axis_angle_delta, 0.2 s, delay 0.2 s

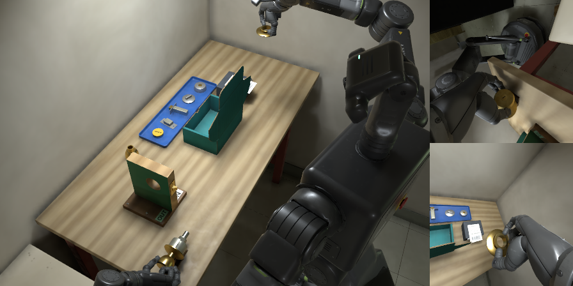R 552 -377 1191, 0 0 -100, 87 -49 0, 22, tips 17 21 107, 17 71 108, 7 45 63, -10 43 56, -22 41 51. L 317 345 844, 44 -80 -41, 85 23 48, 42, tips 15 -18 124, 24 -76 125, 6 -74 125, -10 -43 56, -22 -42 51. Base. Camera -145 623 1939, 46 -49 -74, -73 -68 0

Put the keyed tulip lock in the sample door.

right position: -0.1 0.0 0.0; gripper: 0.7; thumb: 0.1 0.4 -0.2; index: 0.1 -0.6 -0.2; middle: 0.0 0.0 0.0; ring: 0.0 -0.1 0.0; little: 0.1 0.0 0.0
left position: -0.2 0.0 0.1; rotation: 0.23 -0.97 -0.01 16.3; gripper: 2.7; thumb: 0.7 -5.6 -2.8; index: -0.4 3.2 -1.0; middle: -0.1 2.9 -1.2; ring: 0.0 0.1 0.0; little: 0.1 0.0 0.0
base: 0.0 0.0 0.0
